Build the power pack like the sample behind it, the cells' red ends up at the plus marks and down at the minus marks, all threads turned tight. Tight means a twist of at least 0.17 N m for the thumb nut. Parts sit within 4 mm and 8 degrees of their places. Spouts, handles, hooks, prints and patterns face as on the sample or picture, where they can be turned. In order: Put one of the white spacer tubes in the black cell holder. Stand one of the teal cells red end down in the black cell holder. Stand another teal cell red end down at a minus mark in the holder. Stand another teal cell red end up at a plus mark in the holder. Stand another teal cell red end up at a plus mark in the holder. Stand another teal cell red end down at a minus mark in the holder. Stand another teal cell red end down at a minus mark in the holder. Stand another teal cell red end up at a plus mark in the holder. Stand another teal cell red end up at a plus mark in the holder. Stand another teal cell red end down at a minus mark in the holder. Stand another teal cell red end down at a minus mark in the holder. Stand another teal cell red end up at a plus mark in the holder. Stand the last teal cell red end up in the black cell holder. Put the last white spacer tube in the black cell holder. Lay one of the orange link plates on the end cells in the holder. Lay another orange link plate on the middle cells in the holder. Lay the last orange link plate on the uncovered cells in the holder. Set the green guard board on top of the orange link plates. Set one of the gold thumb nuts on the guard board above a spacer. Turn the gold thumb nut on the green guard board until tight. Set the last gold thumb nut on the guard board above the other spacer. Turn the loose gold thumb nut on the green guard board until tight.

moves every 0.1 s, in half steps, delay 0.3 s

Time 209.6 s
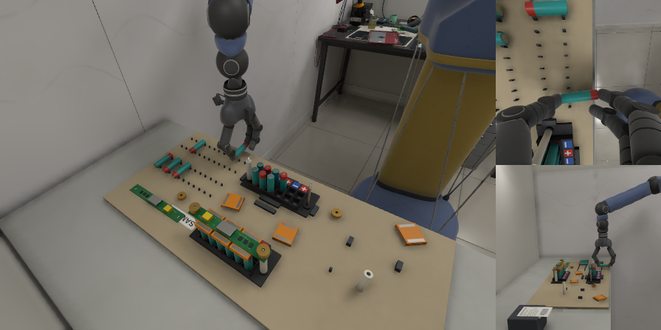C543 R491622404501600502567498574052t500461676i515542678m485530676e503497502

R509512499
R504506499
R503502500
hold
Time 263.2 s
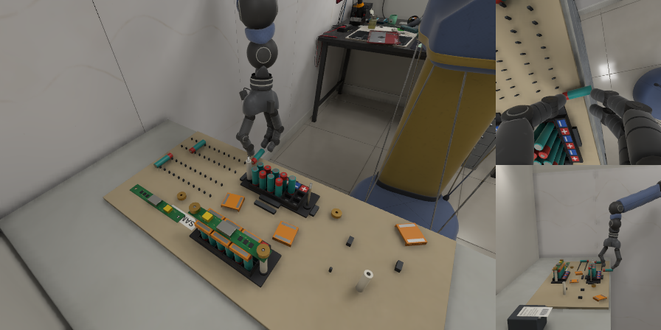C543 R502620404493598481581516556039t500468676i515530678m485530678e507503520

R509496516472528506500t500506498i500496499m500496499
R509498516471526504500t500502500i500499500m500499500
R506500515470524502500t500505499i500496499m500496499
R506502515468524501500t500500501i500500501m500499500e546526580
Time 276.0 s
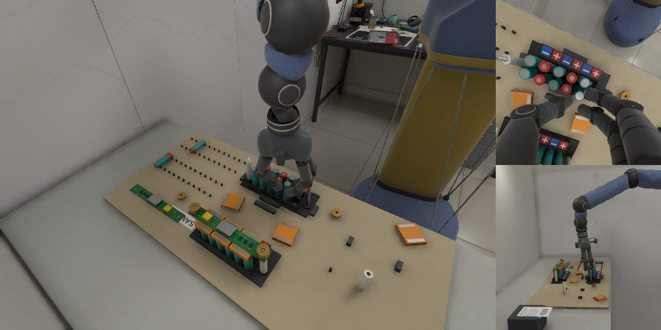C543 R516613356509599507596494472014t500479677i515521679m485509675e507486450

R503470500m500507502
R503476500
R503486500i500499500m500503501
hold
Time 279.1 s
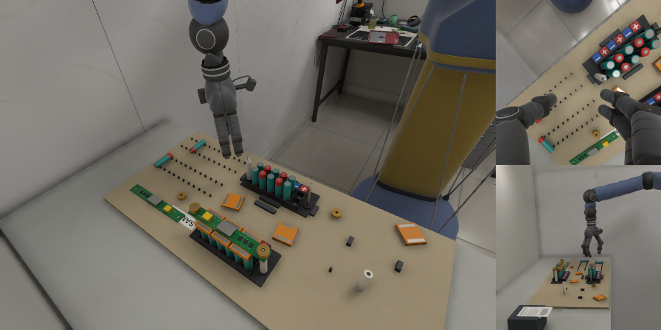C543 R481602390504600503516502401075t500451677i515548678m485548678e503489488

R461518541500538503500e500518524
R463518541500538503500e501518529
R462518543498538504500e502518526
R461518541498538504500e502514523
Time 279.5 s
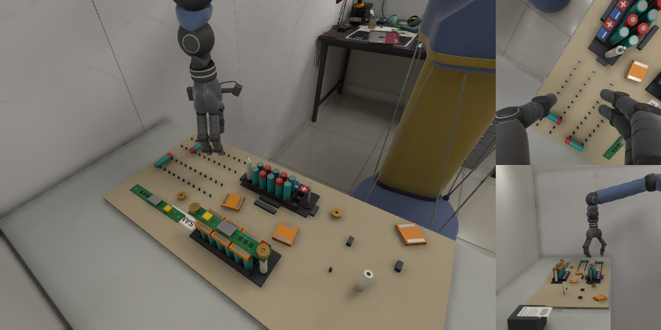C543 R471607399503600502487502401075t500451677i515548678m485548678e503492495

R461518541500538503500
R459518542500538503500
R461518541497538502500
R462518540497536502500
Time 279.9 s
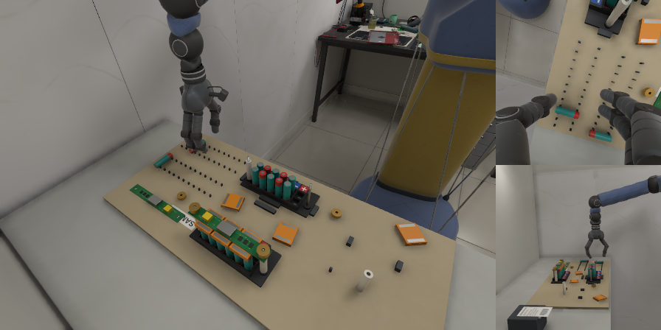C543 R462612408501600500459501409075t500451677i515548678m485548678e504495502

R468518538500532503500
R474518529500526503500
R483514517500518503500
R493510510
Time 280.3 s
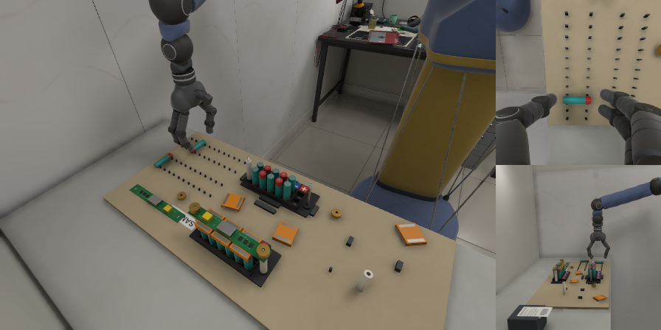C543 R453617417500600499435499424075t500451677i515548678m485548678e504499508

R501502504500502500500
hold
R503496500
hold
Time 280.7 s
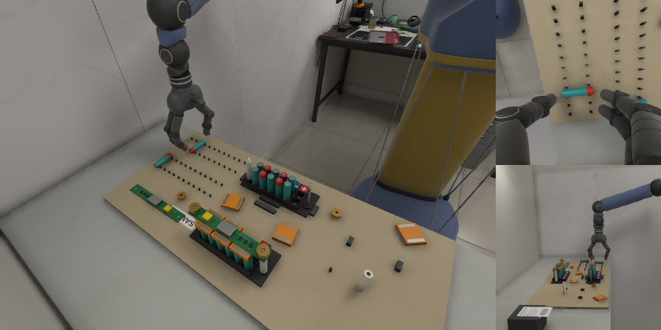C543 R450621420499600499427499431075t500450677i515548678m485548678e504500509

R503496500
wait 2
R503502500
R504510502500498503500
R504518502
R504522502498498501500
R503518500
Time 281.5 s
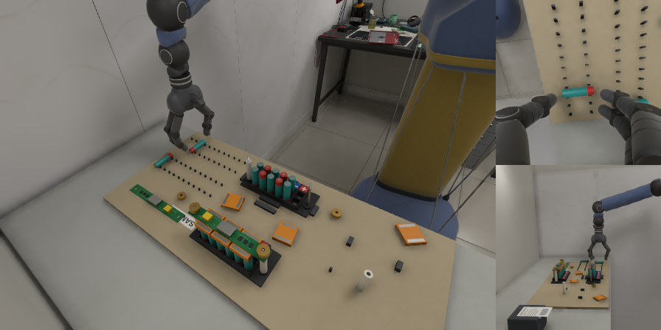C543 R450621420499600499427499432075t500451677i515548678m485548678e504501509

R503510500
hold
hold
hold
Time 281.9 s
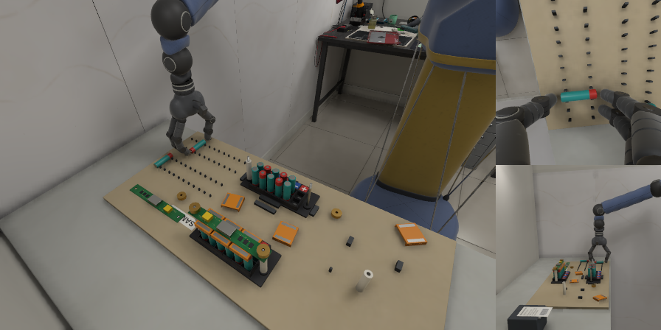C543 R450626421499600498428498431075t500450677i515548678m485548678e504502509

Rt500508500i500492500m500492500
Rt500512500i500488500m500488500
Rt500512500
Rt500503500i500498500m500498500
Rt500505499i500497499m500497499
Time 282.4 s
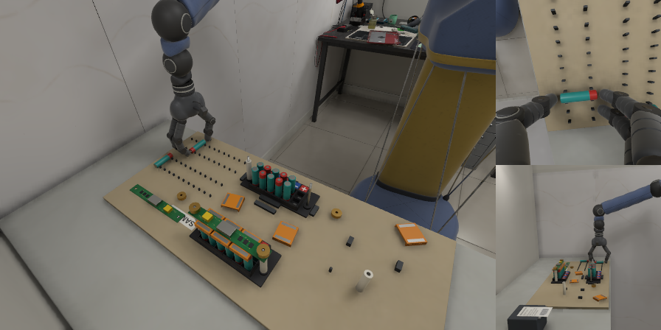C543 R450626421499600498428498431069t500453677i515544678m485544678e504502509

Rt500509498i500494499m500494499
R503496500
R503490500t500511498i500491498m500492499
R506484501501494502500i500489498e499492498
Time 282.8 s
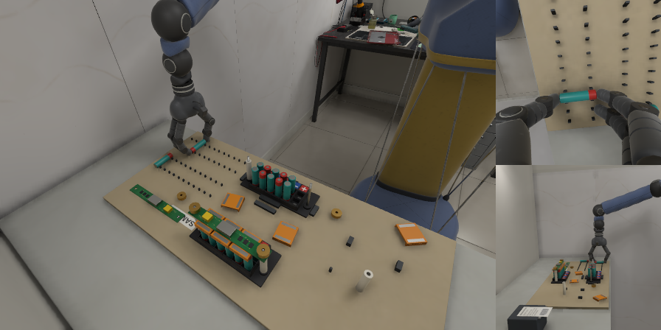C543 R450626420499600498428498430060t500457677i515540678m485540678e504502509

R512478499501486502500i500488498e499490498
R516478495500478500500t500510499i500486498e499496496
R521486495500468500500t500509499i500487498m500497500e499498496
R522492494500464500500e499498496
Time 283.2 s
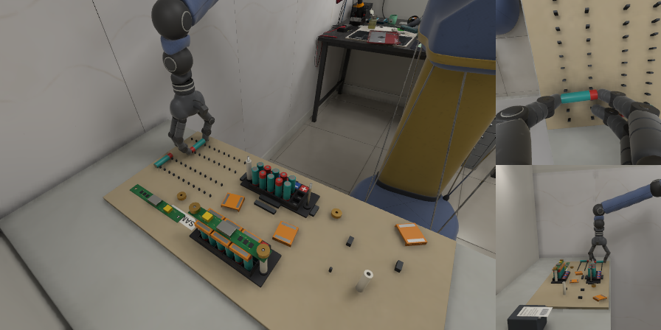C543 R450625420498600499431497428055t500460676i515541678m485533677e504501509

R522492494500462500500e499496488
R522494494503462500500
R525494494503462500500
R525496494500462500500
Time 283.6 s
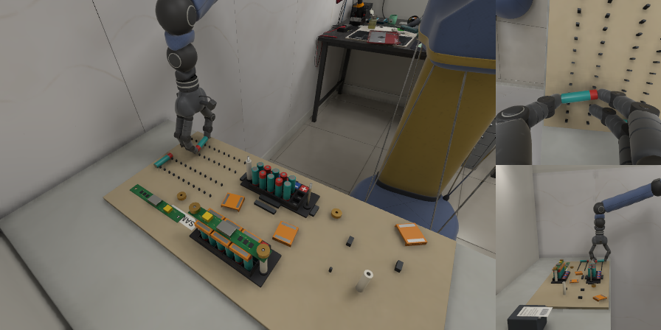C543 R454623419498600498449497414053t500461677i515542678m485530677e505500510

R524496492500462500500
R522496494500462500500
R524496492500462500500
R525496494500462500500
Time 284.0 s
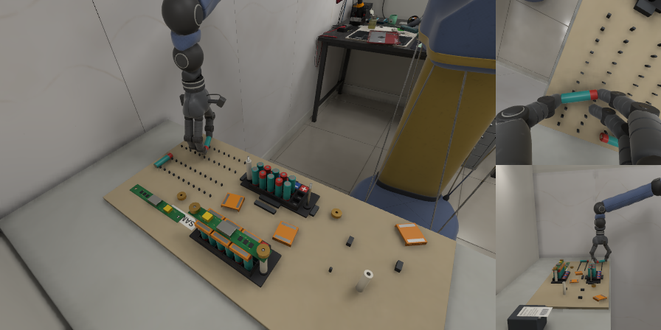C543 R459622417498600499477498403053t500461677i515542678m485530677e505500510

R524494492502462499500
R522494494502462499500
R524496492500462500500e499494488
R524496492500462500500
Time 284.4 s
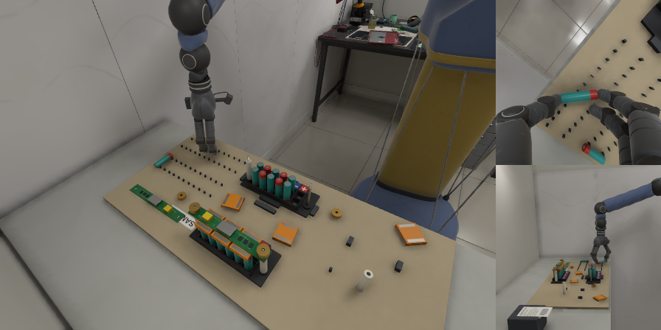C543 R464622416499600499506499400053t500460677i515542678m485530677e505500510

R524494492500462500500
R525496494500462500500
R524496495500464500500
R522496494500462500500
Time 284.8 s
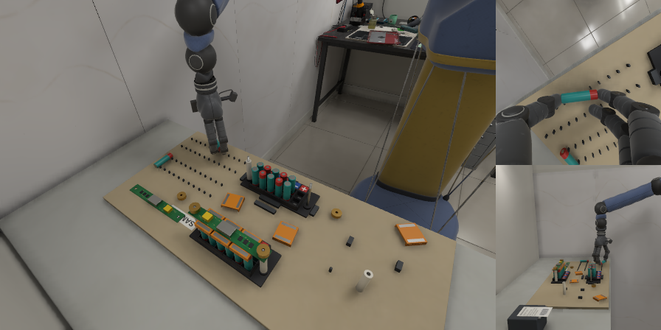C543 R468622414499600499535499406053t500461677i515542678m485530677e505499509

R524496492500462500500
R524496492500462500500e499494491
R522496494502462499500e498490487
R524496492502462499500
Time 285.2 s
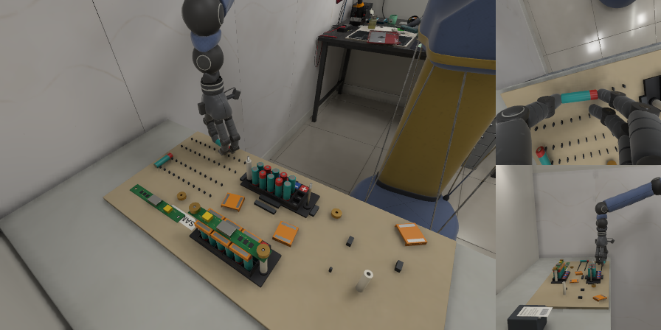C543 R473622412500600499560500420053t500461677i515542678m485530677e505498509

R524496492500462500500
R524496492499462498500
R524496495499462498500
R524496492500462500500
